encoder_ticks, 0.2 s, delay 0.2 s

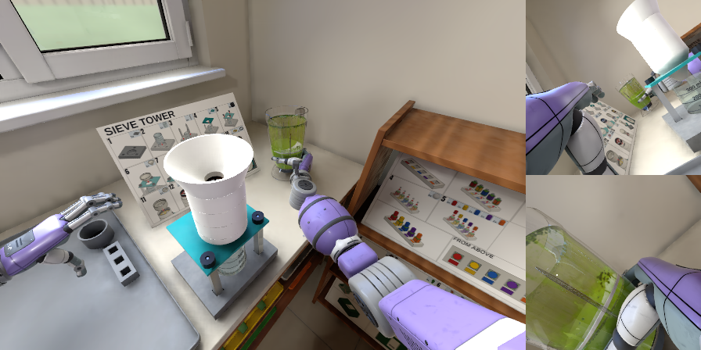R joints 60 15 -14 60 117 27 -10, 754 -310 92, 96 25 -10, 25 -97 0, 96, tips 13 -17 120, 20 106 124, 3 95 125, -13 96 121. L joints 41 40 -1 91 115 -62 -72, 529 213 120, 35 -61 -71, -36 61 -71, 96, tips 16 36 106, 21 -130 107, 4 -131 108, -13 -131 105. Torso joints 396. Base. Head -18 39. Camera 180 -27 506, 74 -24 -63, -31 -95 0
2726,2222,1892,2736,3384,2351,1940,96,13,-17,120,20,106,124,3,95,125,-13,96,121,2511,2506,2031,3079,3354,1348,1227,96,16,36,106,21,-130,107,4,-131,108,-13,-131,105,396,0,0,2048,1845,2495

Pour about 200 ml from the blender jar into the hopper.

2724,2231,1899,2724,3260,2305,2086,87,18,-8,122,21,99,126,4,89,125,-14,95,121,2508,2506,2033,3081,3355,1349,1227,96,16,37,106,21,-131,107,4,-130,108,-13,-131,105,396,0,0,2048,1845,2495
